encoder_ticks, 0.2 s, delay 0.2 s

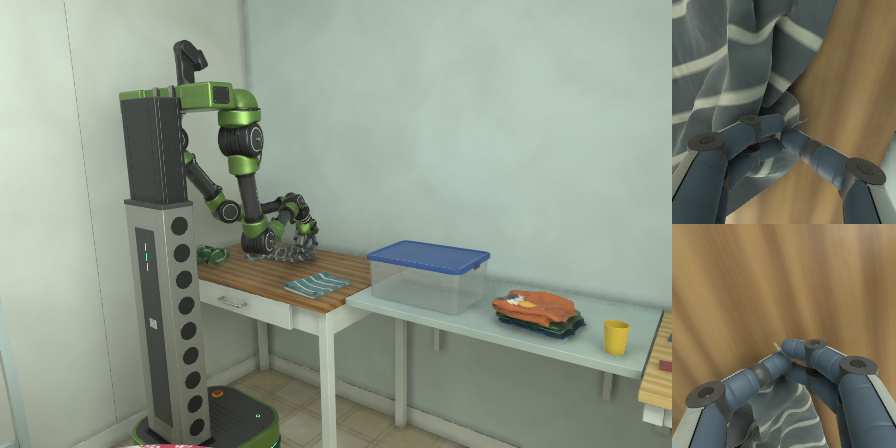R joints -21 7 104 -20 -78 -148, 527 -82 847, -5 1 -100, -98 20 5, 0, tips 0 -5 141, 12 6 144, -12 6 144. L joints -14 29 68 -10 -62 -162, 681 92 824, -7 0 -100, 100 4 -7, 0, tips 0 7 141, 12 -8 144, -12 -8 144. Torso joints 618. Base. Camera -984 -1546 1400, 74 64 -20, 65 -76 -2
1805,2122,3229,1824,1155,358,0,0,-5,141,12,6,144,-12,6,144,1894,2376,2824,1929,1341,200,0,0,7,141,12,-8,144,-12,-8,144,618,0,0,2048

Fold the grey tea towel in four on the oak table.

1799,2114,3309,1765,1137,358,0,0,10,133,12,-8,137,-12,-8,137,1903,2316,3006,1925,1288,222,0,0,-9,133,12,6,138,-12,7,137,618,0,0,2048
